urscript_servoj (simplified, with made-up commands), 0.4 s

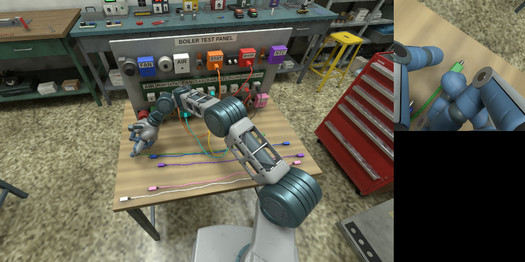R joints 11 -58 63 54 -53 37 80, 426 516 46, -36 55 -76, 93 25 -26, 6, tips 0 -39 157, -23 0 98, 0 -14 135, -1 0 151. Torso joints 588. Base. Head 9 50. Camera 18 178 696, 64 10 -76, 15 -99 0
servoj([0.1883, -1.0072, 1.0952, 0.9380, -0.9240, 0.6515, 1.4009])
rq_move(245)
set_thumb([0.000, -0.039, 0.157])
set_index([-0.023, 0.000, 0.098])
set_middle([0.000, -0.014, 0.135])
set_ring([-0.001, 0.000, 0.151])
set_torso([0.588])
set_base([0.000, 0.000, 0.0000])
set_head([0.1552, 0.8642])

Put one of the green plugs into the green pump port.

servoj([0.1247, -0.9272, 1.1322, 0.8950, -0.9423, 0.6567, 1.3984])
rq_move(238)
set_middle([0.000, -0.010, 0.140])
set_ring([0.002, 0.000, 0.148])
set_base([0.000, 0.000, -0.0003])
set_head([0.1540, 0.8638])
